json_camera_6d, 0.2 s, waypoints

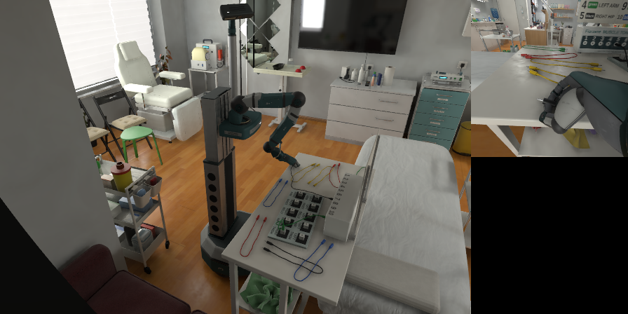R 401 57 2046, 48 46 75, 69 34 -64, 0, tips 19 35 105, 19 58 106, 6 43 68. Base. Camera 1915, -3 -87 -49
{"arm": {"position": [0.401, 0.057, 2.046], "rotation": [0.550, -0.821, 0.153, 0.687, 0.340, -0.642], "gripper": 0.000, "thumb": [0.019, 0.035, 0.105], "index": [0.019, 0.058, 0.106], "middle": [0.006, 0.043, 0.068]}, "base": [0.000, 0.000, 0.000]}

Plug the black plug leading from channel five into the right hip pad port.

{"arm": {"position": [0.401, 0.055, 2.045], "rotation": [0.551, -0.821, 0.150, 0.686, 0.343, -0.641], "gripper": 0.000, "thumb": [0.018, 0.039, 0.104], "index": [0.019, 0.054, 0.105], "middle": [0.006, 0.043, 0.065]}, "base": [0.000, 0.000, 0.000]}
